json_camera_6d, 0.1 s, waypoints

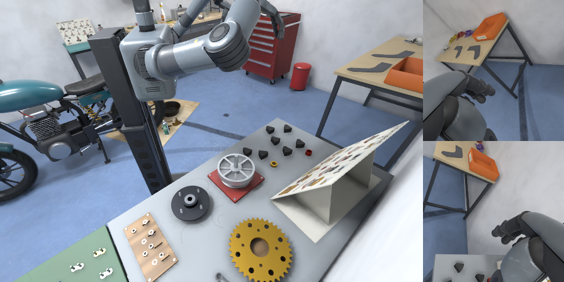R 203 -413 769, 6 75 66, 100 -10 2, 96, tips 17 -13 122, 29 106 123, 6 107 125, -18 107 121. L 113 -686 1175, 6 75 66, -100 10 -2, 96, tips 17 13 122, 29 -106 123, 6 -107 125, -18 -107 121. Base. Camera 668, -6 -75 -66
{"right": {"position": [0.203, -0.413, 0.769], "rotation": [-0.080, -0.652, 0.754, 0.995, -0.097, 0.022], "gripper": 0.096, "thumb": [0.017, -0.013, 0.122], "index": [0.029, 0.106, 0.123], "middle": [0.006, 0.107, 0.125], "ring": [-0.018, 0.107, 0.121]}, "left": {"position": [0.113, -0.686, 1.175], "rotation": [0.080, 0.651, -0.755, -0.995, 0.097, -0.022], "gripper": 0.096, "thumb": [0.017, 0.013, 0.122], "index": [0.029, -0.106, 0.123], "middle": [0.006, -0.107, 0.125], "ring": [-0.018, -0.107, 0.121]}, "base": [0.000, 0.000, 0.000]}

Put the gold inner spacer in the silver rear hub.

{"right": {"position": [0.203, -0.414, 0.770], "rotation": [-0.080, -0.651, 0.755, 0.995, -0.098, 0.021], "gripper": 0.096, "thumb": [0.017, -0.013, 0.122], "index": [0.029, 0.106, 0.124], "middle": [0.006, 0.107, 0.125], "ring": [-0.018, 0.107, 0.121]}, "left": {"position": [0.112, -0.686, 1.176], "rotation": [0.080, 0.651, -0.755, -0.995, 0.098, -0.021], "gripper": 0.096, "thumb": [0.017, 0.013, 0.122], "index": [0.029, -0.106, 0.123], "middle": [0.006, -0.107, 0.125], "ring": [-0.018, -0.107, 0.121]}, "base": [0.000, 0.000, -0.183]}
